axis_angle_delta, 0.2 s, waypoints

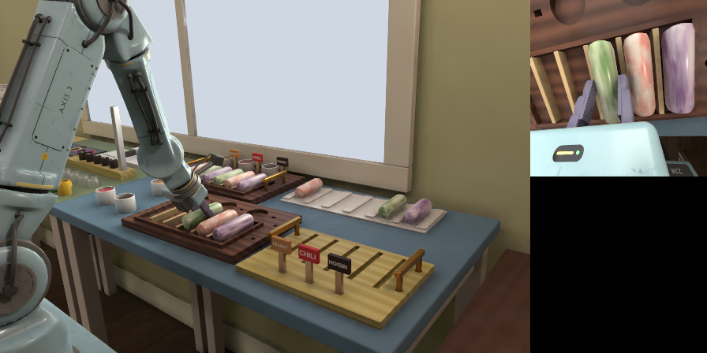R 513 87 57, 56 3 -82, 6 -100 0, 32. Base. Camera -89 -627 415, 72 63 -29, 65 -76 -5

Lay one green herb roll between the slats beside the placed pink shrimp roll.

position: 0.1 0.1 -0.6; rotation: 0.18 -0.86 0.47 0.1; gripper: 3.2
base: 0.0 0.0 0.0
